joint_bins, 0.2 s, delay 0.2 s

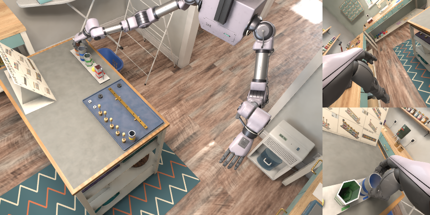R joints 30 43 41 18 -48 31, 481 -761 107, -1 0 -100, 58 -82 0, 43, tips 15 18 124, 23 76 125, 5 76 125, -12 43 56, -28 40 51. L joints 32 28 98 28 -92 4, 592 425 292, 0 0 -100, -100 0 0, 96, tips 15 12 123, 26 -105 124, 5 -106 125, -16 -106 122, -40 -102 103. Torso joints 784. Base. Camera 1203 394 1292, -49 -30 -82, -62 78 9

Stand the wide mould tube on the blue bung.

132 126 119 126 134 126 74 128 128 128 128 128 128 128 128 128 128 128 128 128 128 128 128 128 128 128 128 128 255 128 128 128 128 128 128 128 128 128 128 128 128 128 128 128 128 128 128 128
